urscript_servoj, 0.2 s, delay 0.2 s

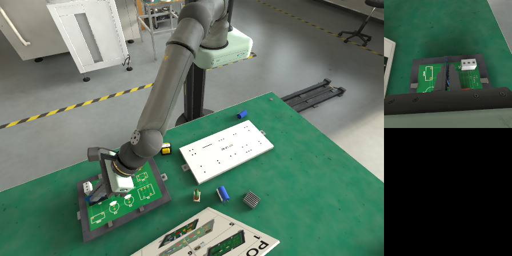R joints 41 75 -10 47 -53 34 -91, 539 -666 67, 0 -77 -64, -100 0 0, 3. Torso joints 540. Camera 825 -525 578, -57 31 -76, 46 89 2
servoj([0.7150, 1.3135, -0.1685, 0.8175, -0.9294, 0.5931, -1.5941])
rq_move(247)
set_torso([0.540])

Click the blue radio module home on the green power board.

servoj([0.7163, 1.3393, -0.1675, 0.7924, -0.9276, 0.5938, -1.5933])
rq_move(255)
